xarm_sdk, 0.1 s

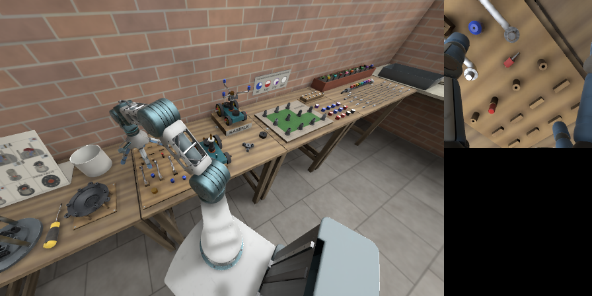R 641 -91 942, 0 0 -100, 92 -40 0, 157, tips 0 -88 160, 113 0 147, 0 88 159, -116 0 144. Base. Head -54 46. Camera -13 98 1560, 40 -56 -72, -81 -59 0
arm.set_servo_cartesian([641.3, -91.2, 942.1, -179.9, 0.2, 66.7])
arm.set_gripper_position(832)
arm.move_thumb(0.0, -88.2, 159.7)
arm.move_index(113.4, 0.0, 147.0)
arm.move_middle(0.0, 87.9, 159.0)
arm.move_ring(-115.6, 0.0, 144.2)
base.move(0.0, 0.0, 0.0)
head.move(-54.2, 46.4)

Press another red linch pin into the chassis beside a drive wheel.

arm.set_servo_cartesian([641.4, -91.2, 942.0, -179.9, 0.2, 66.7])
arm.set_gripper_position(850)
arm.move_thumb(0.0, -92.9, 157.5)
arm.move_index(123.0, 0.0, 138.9)
arm.move_middle(0.0, 93.0, 157.5)
arm.move_ring(-123.1, 0.0, 138.4)
